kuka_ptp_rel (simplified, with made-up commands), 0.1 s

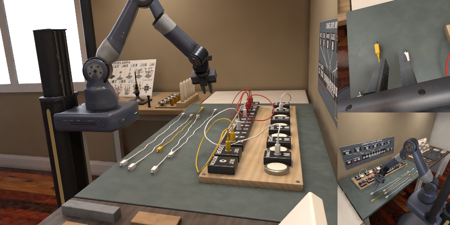R joints -20 42 94 57 44 64, 471 288 933, 1 62 -78, 100 6 5, 21. Torso joints 525. Base. Camera 815 -1194 1187, -34 91 -22, 94 33 -7

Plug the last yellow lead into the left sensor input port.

PTP_REL {A1 0.23, A2 2.39, A3 2.50, A4 8.20, A5 1.44, A6 -7.59}
